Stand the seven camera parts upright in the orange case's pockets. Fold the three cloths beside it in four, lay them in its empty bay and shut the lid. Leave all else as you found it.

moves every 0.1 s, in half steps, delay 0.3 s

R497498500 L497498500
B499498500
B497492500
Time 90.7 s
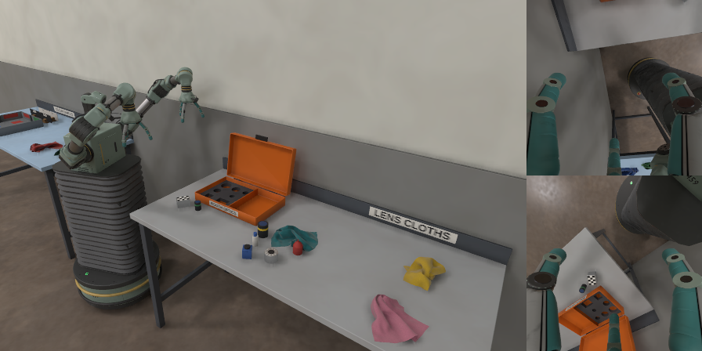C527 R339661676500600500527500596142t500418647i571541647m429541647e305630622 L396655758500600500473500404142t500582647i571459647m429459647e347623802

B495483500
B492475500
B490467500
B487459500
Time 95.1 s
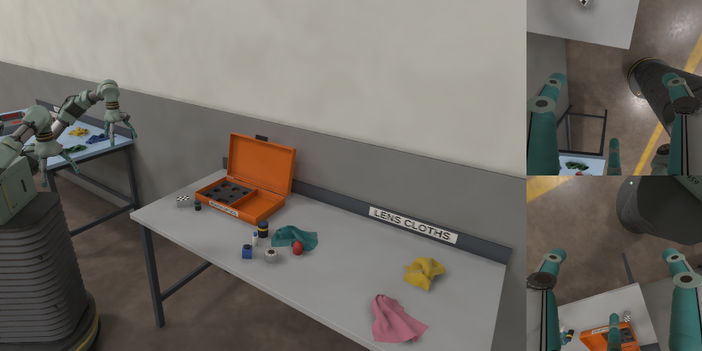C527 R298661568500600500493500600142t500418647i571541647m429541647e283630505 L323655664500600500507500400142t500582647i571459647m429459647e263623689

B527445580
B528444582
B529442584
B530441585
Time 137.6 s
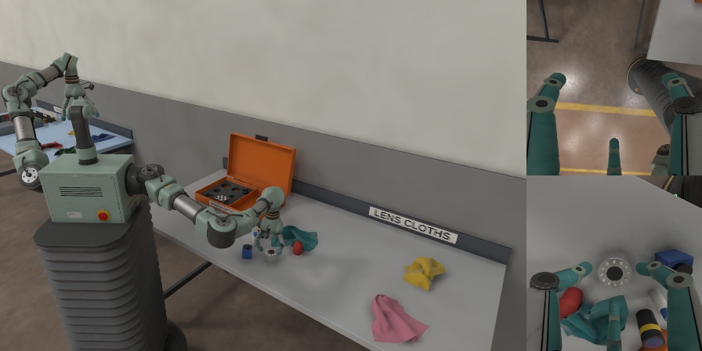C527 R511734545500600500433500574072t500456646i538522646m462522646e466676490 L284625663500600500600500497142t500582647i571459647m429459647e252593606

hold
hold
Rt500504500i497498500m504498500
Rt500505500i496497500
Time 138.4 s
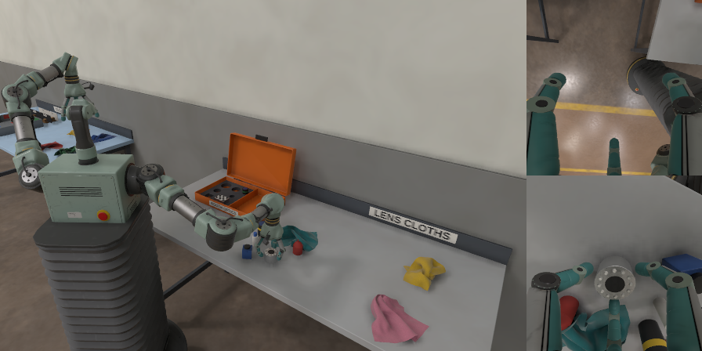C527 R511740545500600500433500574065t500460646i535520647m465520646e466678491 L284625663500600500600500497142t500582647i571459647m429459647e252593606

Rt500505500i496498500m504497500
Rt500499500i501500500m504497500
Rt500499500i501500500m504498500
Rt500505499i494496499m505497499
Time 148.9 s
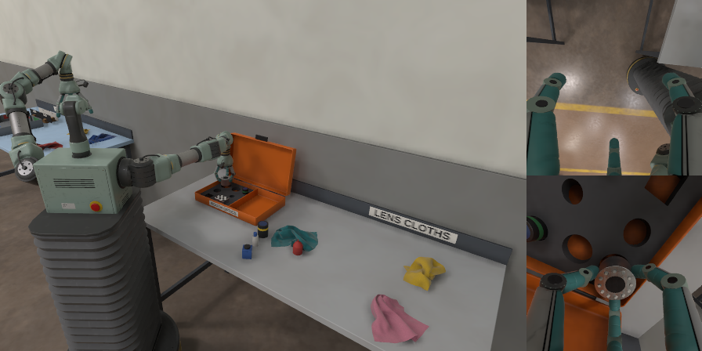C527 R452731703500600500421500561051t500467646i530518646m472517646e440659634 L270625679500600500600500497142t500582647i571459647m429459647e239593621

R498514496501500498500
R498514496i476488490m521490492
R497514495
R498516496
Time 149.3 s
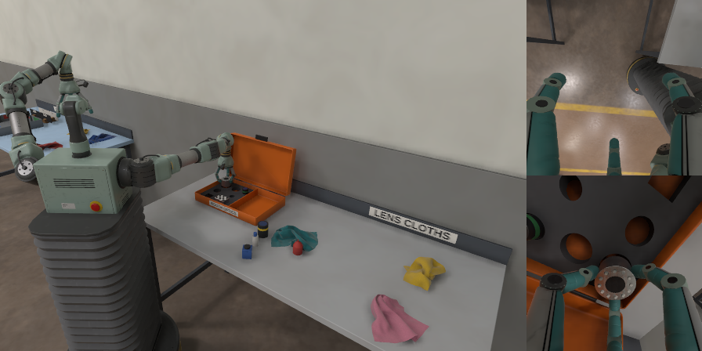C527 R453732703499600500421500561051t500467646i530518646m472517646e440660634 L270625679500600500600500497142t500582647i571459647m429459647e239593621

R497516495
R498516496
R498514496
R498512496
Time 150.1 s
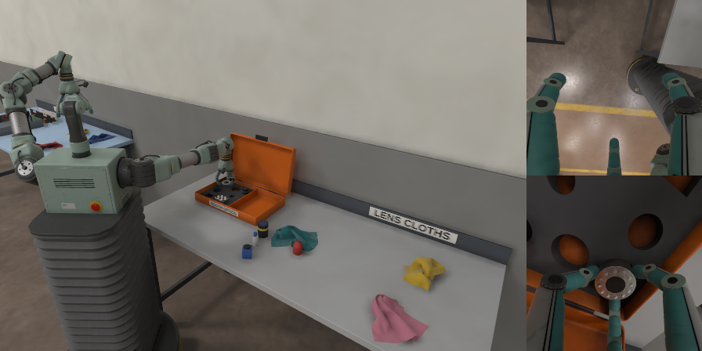C527 R453738703500600501421500561051t500467646i530519646m472517646e439664635 L270625679500600500600500497142t500582647i571459647m429459647e239593621

Rt499513496i482490493m517492494
Rt500504499i494496499m506497499
Rt500499500i501500500m499500500
Rt500498500i502501500m498501500
Rt500497500i502502500m498502500
Rt500496500i503502500m497502500
Rt500495500i505502500m495503500
Rt500496500i506502500m494503500
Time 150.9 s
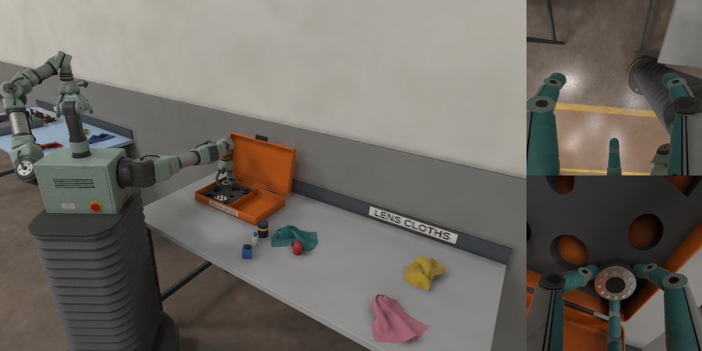C527 R453739703500600501421500561056t500465646i532520646m470518646e439664635 L270625679500600500600500497142t500582647i571459647m429459647e239593621

Rm493503500
Ri504501500m493503500
Ri503501501m493503501
Rm493503501
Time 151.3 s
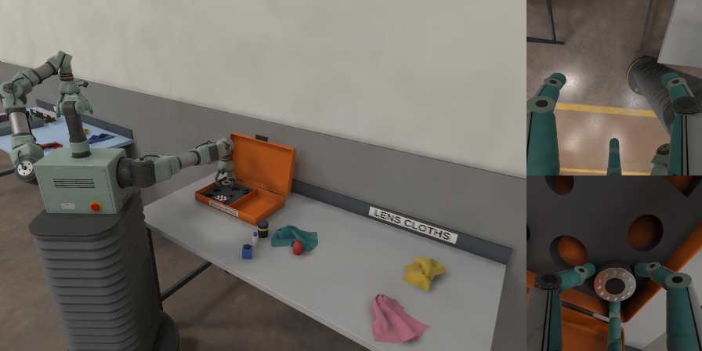C527 R453739703500600500421500561064t500460646i537521646m468520646e439664635 L270625679500600500600500497142t500582647i571459647m429459647e239593621

Rm492502501
Rt500499500m492502500
Ri500500501m492502500
hold
Rm491502500
hold
R500488497
R500476497i500500499
R500452497i499499499
R499430494i498499499
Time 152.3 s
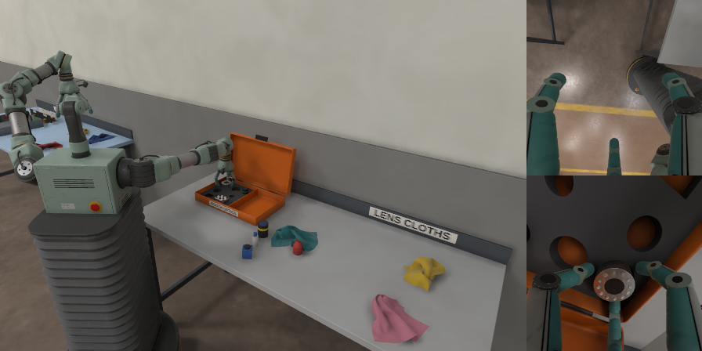C527 R452738703500600500421500561068t500459646i538522647m465521646e439664635 L270625679500600500600500497142t500582647i571459647m429459647e239593621

R499414489i498499500m502499500
R500408477t500502500i497498500m504499500
R506420451500496500500i497499500m505499500
R514438419500492500500i498499500m505499500
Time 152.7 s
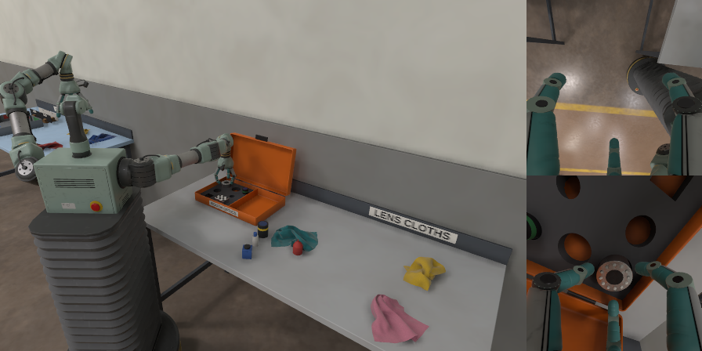C527 R453730703500600501421500561071t500459646i537521646m458522646e441659633 L270625679500600500600500497142t500582647i571459647m429459647e239593621

R520460388500488500500m505498500
R524476368499486502500t500502500i497498500m503499500
R526484355499486502500t500506499i492496498m506496498
R527486350499486502500t500500501i501500500m501499500
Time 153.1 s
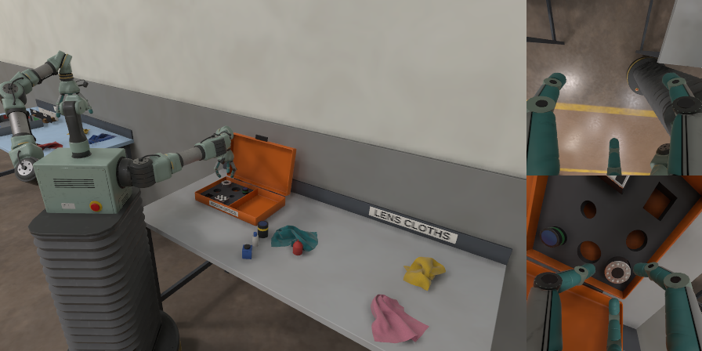C527 R454720694500600501419500559064t500461646i534520647m464521647e453651622 L270625679500600500600500497142t500582647i571459647m429459647e239593621

R526488349497486500500i502501500
R526488349498486499500t500497501
R525488351498484499500
R526488349499484502500
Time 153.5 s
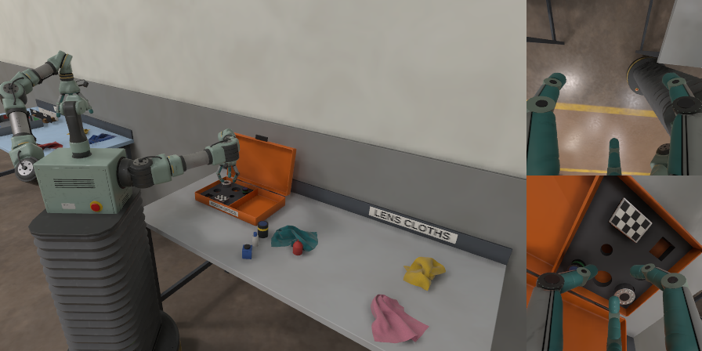C527 R459718671500600501415500552059t500462647i532518646m467519646e467650601 L271625679500600500600500497142t500582647i571459647m429459647e239593621

R527490350499484502500
R527490350499486502500
R529492352498486499500
R529494352498484499500e498544358
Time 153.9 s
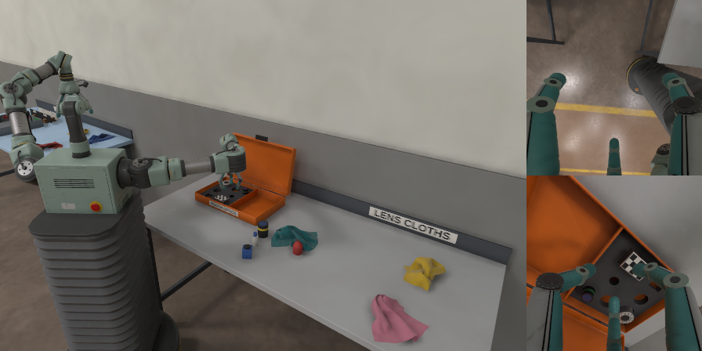C527 R464716648500600501411500545061t500461647i533519646m466519647e474653578 L270625679500600500600500497142t500582647i571459647m429459647e239593621

R532496351498484499500
R532498351499484502500
R532500351499484502500
R533500353497484500500e465526364
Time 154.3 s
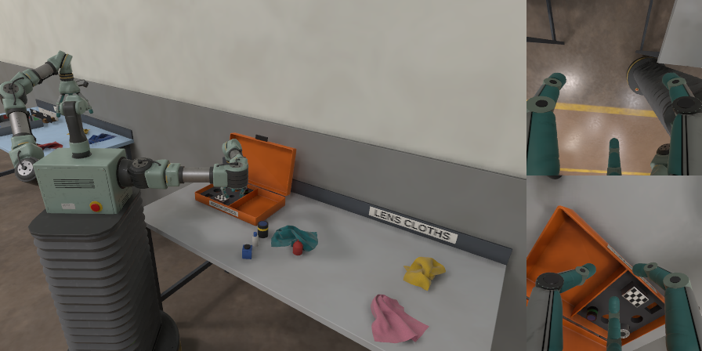C527 R469716625501600501407500538061t500461647i533519646m466519647e475659555 L270625679500600500600500497142t500582647i571459647m429459647e239593621

R533500353498484499500e457520368
R533500353498484499500e448512369
R535502351498484499500e442502374
R535502351498484499500e435494376
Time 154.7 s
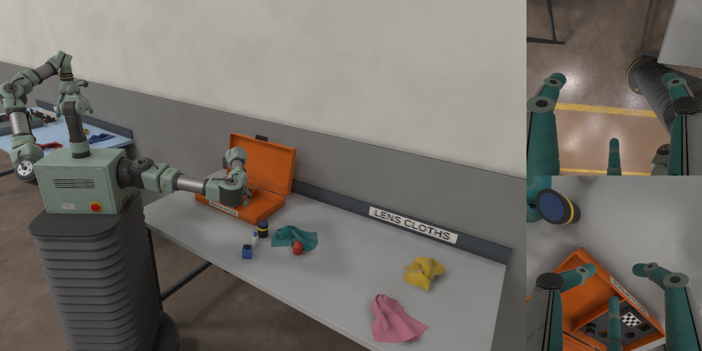C527 R475716603500600500404500529061t500461647i533519646m466519647e470665532 L270625679500600500600500497142t500582647i571459647m429459647e239593621

R535502351500484500500e430490385
R535500354500484500500e428486394
R534500355500484500500e428478404
R533502363498484499500e431482417
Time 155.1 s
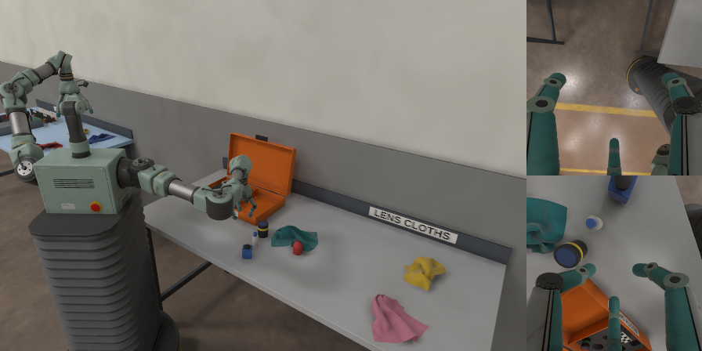C527 R480717580500600500402500521061t500461647i533519646m466519647e460665513 L270625679500600500600500497142t500582647i571459647m429459647e239593622

R528510382498486499500
R521520407
R512536438500494500500
R506546464
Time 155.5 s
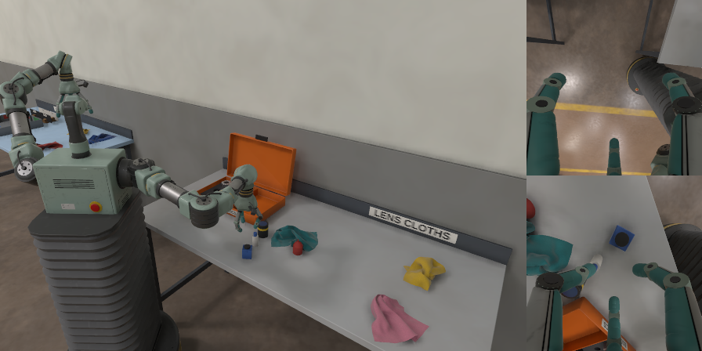C527 R486718559500600500401500513061t500461647i533519646m466519647e449662499 L270625679500600500600500497142t500582647i571459647m429459647e239593622

R502546484
R501538493
R498524496
hold
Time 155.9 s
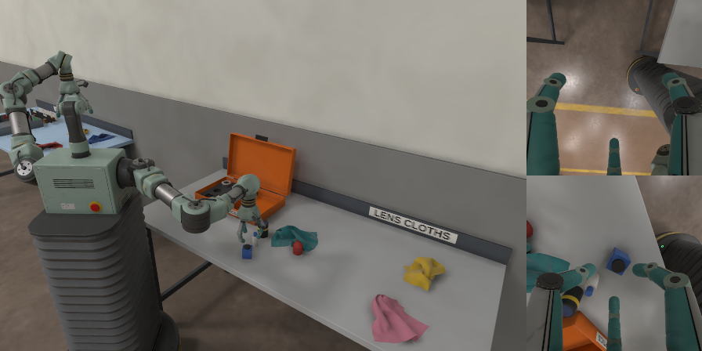C527 R488724551500600500400500510061t500461647i533519646m466519647e445665495 L270625679500600500600500497142t500582647i571459647m429459647e239593622

hold
hold
R498498499
hold
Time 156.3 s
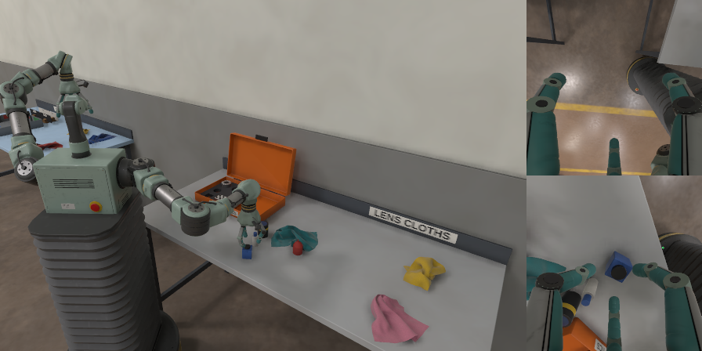C527 R488728551500600500400500510061t500461647i533519646m466519647e445666495 L270625679500600500600500497142t500582647i571459647m429459647e239593622

hold
hold
R498498499
R500498500
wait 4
R496506499
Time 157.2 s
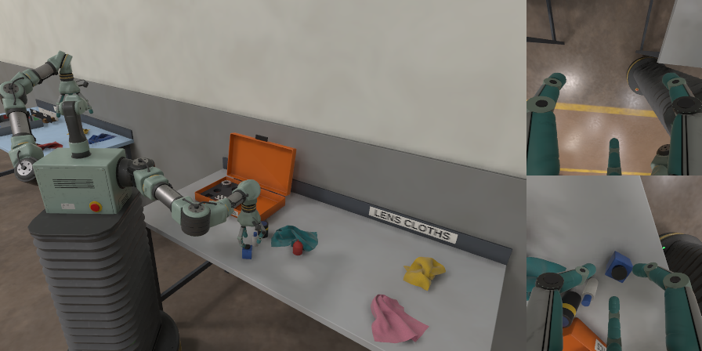C527 R488728551500600500401500510061t500461647i533519646m466519647e445666495 L270625679500600500600500497142t500582647i571459647m429459647e239593622

R494514498500498500500
R493524497
R494528495
R494534495498498499500e496528502
R495536496e496528502
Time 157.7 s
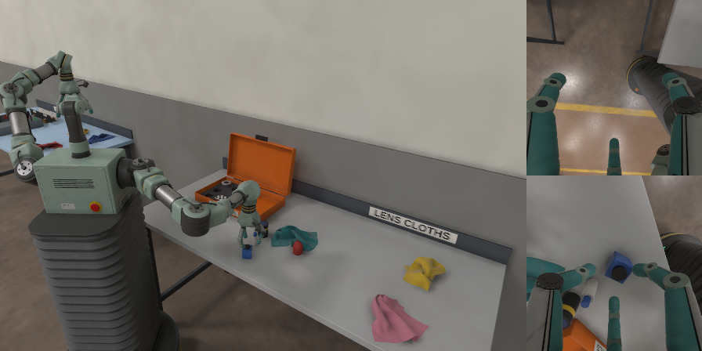C527 R488730551500600500400500509061t500461647i533519646m466519647e445667495 L270625679500600500600500497142t500582647i571459647m429459647e239593622

R497536498
R497530498
R498520499
hold
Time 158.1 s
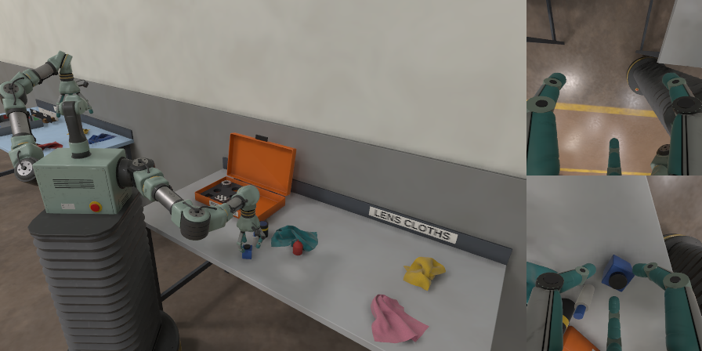C527 R487735551500600500400500509061t500461647i533519646m466519647e444670495 L270625679500600500600500497142t500582647i571459647m429459647e239593622

hold
Rt500505499i497498500m504498500
Rt500506499i496498500
Rt500505500m504498500
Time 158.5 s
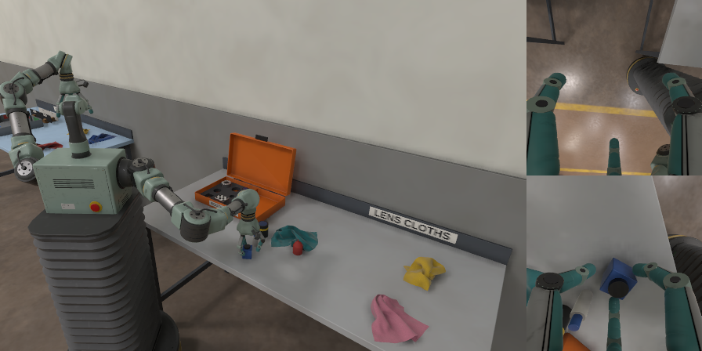C527 R487738551500600499400500509061t500461647i533519646m466519647e444673496 L270625679500600500600500497142t500582647i571459647m429459647e239593622

Rt500504500i496498500m504498500
Rt500504500i496498500m504498500
Rt500505500m504498500
Rt500504500i496498500m504498500
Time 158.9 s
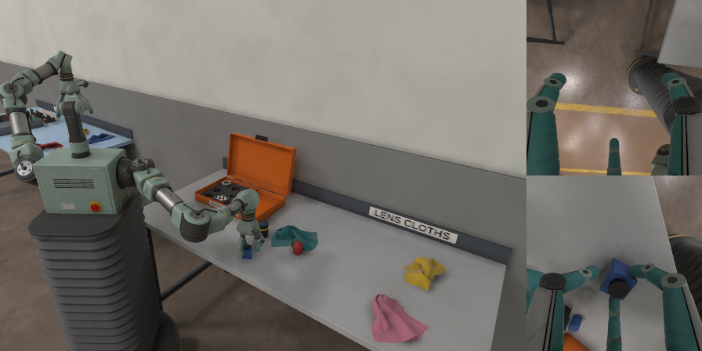C527 R487738551500600499400500509051t500467646i530517646m470517646e444673496 L270625679500600500600500497142t500582647i571459647m429459647e239593622

Rt500504500i499500500m504498500
Rt500504500i501500500m499500500
Rt500504500m499500500
Rt500504500
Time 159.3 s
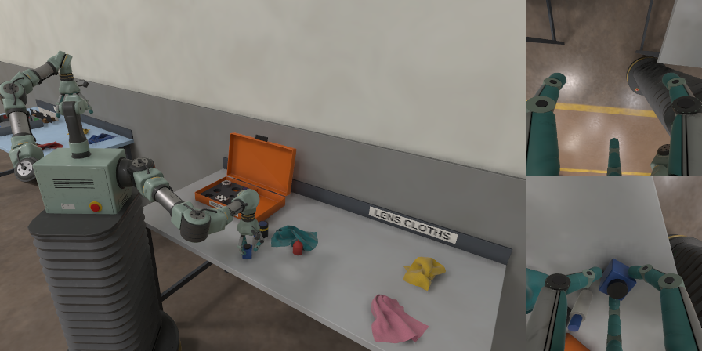C527 R487738551500600499400500508044t500473646i527516647m474515647e444673496 L270625679500600500600500497142t500582647i571459647m429459647e239593622

Rt500504500
Rt500504500
Rt500502500
Rt500504498i493496498m508496497
Rt500509496i485492495m515492494
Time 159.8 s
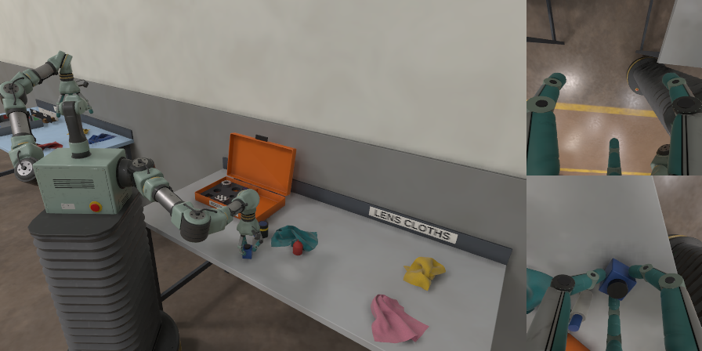C527 R487738551500600499400500508041t500478646i528516646m473515647e444673496 L270625679500600500600500497142t500582647i571459647m429459647e239593622

Rt500513493i480489492m520489491
Rt500512494m518490492
hold
Rt500510496m518492493
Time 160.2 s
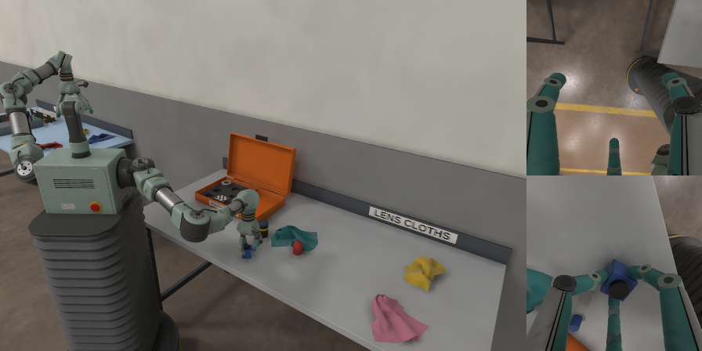C527 R487739551500600499400500508035t500481645i526514646m475513646e444673496 L270625679500600500600500497142t500582647i571459647m429459647e239593622

hold
Ri482492492
hold
hold
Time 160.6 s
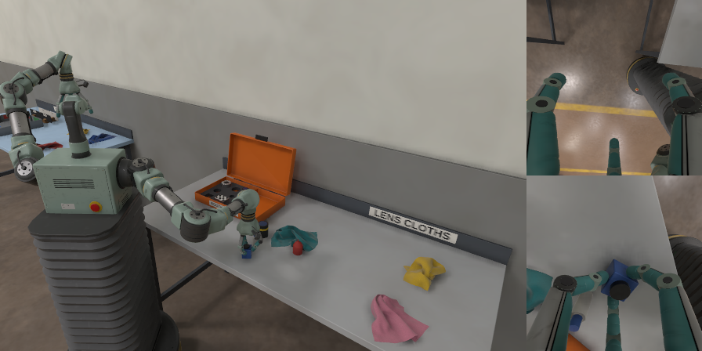C527 R487739551500600499400500508034t500482645i526513646m475512645e444673496 L270625679500600500600500497142t500582647i571459647m429459647e239593622

R497486498
R497474498
R497448498
R498426499
R497406500i481492492m519494492e507452498
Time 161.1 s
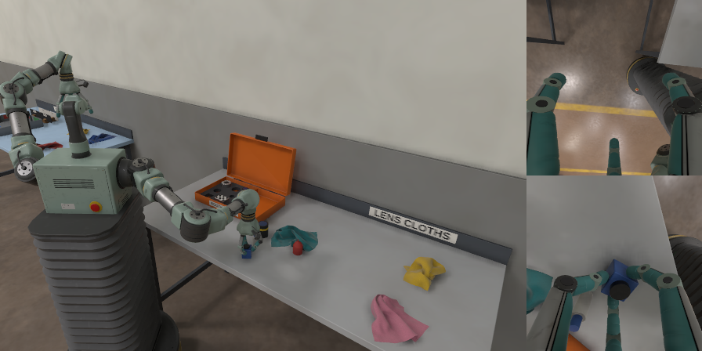C527 R487738551500600499400500509033t500482645i526513646m475512646e444672495 L270625679500600500600500497142t500582647i571459647m429459647e239593622

R495396506e508446499
R486402527502494501500
R472418554502486501500
R459446587500478500500
